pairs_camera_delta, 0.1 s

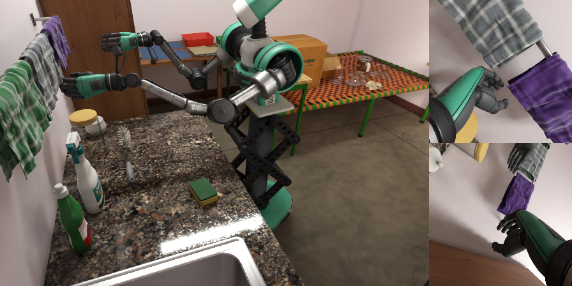R -474 -425 1215, -98 -1 19, -17 45 -87, 32, tips 15 23 124, 21 70 125, 4 70 125, -12 71 122, -28 73 109. L -503 -224 937, -90 -25 37, 44 -52 73, 32, tips 15 -24 124, 21 -70 125, 4 -70 126, -12 -71 122, -27 -73 109. Base. Camera 826, -1 -82 -57

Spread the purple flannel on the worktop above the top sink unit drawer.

R: position x=+1 y=+6 z=+0 rotation rx=-6.7 ry=+2.0 rz=-2.7 grip=-1 thumb thumb_x=+0 thumb_y=+0 thumb_z=+0 index index_x=+0 index_y=+0 index_z=+0 middle middle_x=+0 middle_y=+0 middle_z=+0 ring ring_x=+0 ring_y=+0 ring_z=+0 little little_x=+0 little_y=+0 little_z=+0 | L: position x=+0 y=+0 z=+0 grip=+1 thumb thumb_x=+0 thumb_y=+0 thumb_z=+0 index index_x=+0 index_y=+0 index_z=+0 middle middle_x=+0 middle_y=+0 middle_z=+0 ring ring_x=+0 ring_y=-1 ring_z=+0 little little_x=+0 little_y=-1 little_z=+0 | base forward=+0 left=+0 turn_left=+0.0
